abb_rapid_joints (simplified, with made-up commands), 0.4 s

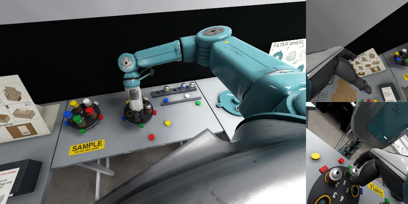R joints 85 32 -101 89 120 -81 -105, 372 -128 123, 0 1 -100, -91 42 0, 38, tips 15 20 124, 24 74 125, 6 74 125. L joints 108 58 -49 97 80 -112 33, 446 351 528, 0 0 -100, -100 0 0, 96, tips 15 12 123, 21 -106 124, 4 -106 125. Torso joints 392. Base. Head -31 54. Camera 105 -38 589, 50 -31 -81, -52 -85 0
T_ROB_R: MoveAbsJ [85.2,31.7,-100.8,89.3,120.0,-81.0,-104.6], v10, fine, tool0;
T_ROB_R: g_MoveTo 38.4;
T_ROB_R: Set_thumb [15.0,20.2,123.8];
T_ROB_R: Set_index [23.6,73.6,125.0];
T_ROB_R: Set_middle [6.4,73.7,124.9];
T_ROB_L: MoveAbsJ [108.0,57.6,-49.3,96.8,79.8,-111.9,32.9], v10, fine, tool0;
T_ROB_L: g_MoveTo 96.0;
T_ROB_L: Set_thumb [15.1,12.0,123.1];
T_ROB_L: Set_index [21.2,-105.7,124.2];
T_ROB_L: Set_middle [4.1,-106.2,125.3];
Set_torso [392.2];
Set_base [0.0,0.0,0.0];
Set_head [-31.3,53.8];

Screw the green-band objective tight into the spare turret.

T_ROB_R: MoveAbsJ [88.0,17.6,-105.5,86.0,109.1,-100.3,-139.7], v150, fine, tool0;
T_ROB_R: g_MoveTo 33.5;
T_ROB_R: Set_thumb [15.0,24.2,123.8];
T_ROB_R: Set_index [23.6,69.6,125.0];
T_ROB_R: Set_middle [6.4,69.7,124.9];
T_ROB_L: MoveAbsJ [107.9,57.6,-49.3,96.9,79.8,-111.9,33.0], v10, fine, tool0;
Set_base [-0.2,-0.1,0.0];
Set_head [-31.1,53.8];
